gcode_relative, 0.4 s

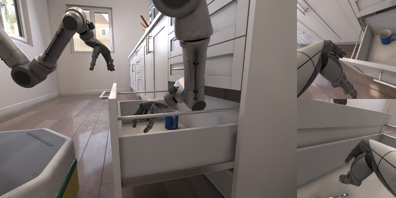R 424 -316 100, -48 20 -85, 10 98 18, 24, tips 14 22 134, 17 78 136, 7 47 80, -11 43 71. L 484 -48 340, 0 0 -100, -100 0 0, 104, tips 9 10 133, 25 -112 135, 7 -113 135, -11 -113 131. Camera -10 -636 308, 83 53 -18, 54 -84 -2

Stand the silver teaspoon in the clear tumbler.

T1 G91 G1 X-23.9 Y-31.0 Z-1.4 A-5.4 B-2.7 C15.1 S24.4
